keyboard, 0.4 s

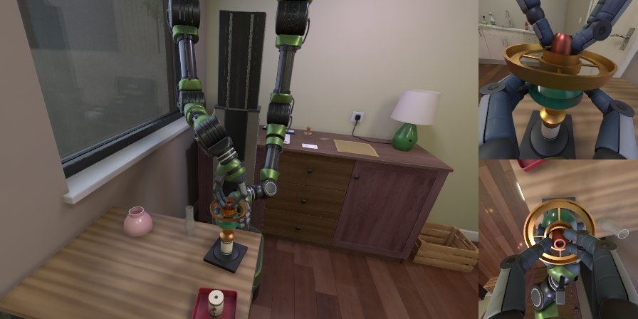R -5 434 629, 0 100 -2, -94 0 35, 17, tips 0 -17 145, 12 17 147, -12 17 146. L -8 499 634, -36 4 -93, -93 -4 36, 67, tips 0 42 145, 12 -39 146, -12 -44 146. Base. Camera 1420, 2 41 91, 100 -6 0

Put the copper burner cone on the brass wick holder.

R> z6 thumb 0 -10 1 index 0 10 2 middle 0 9 2 L> x15
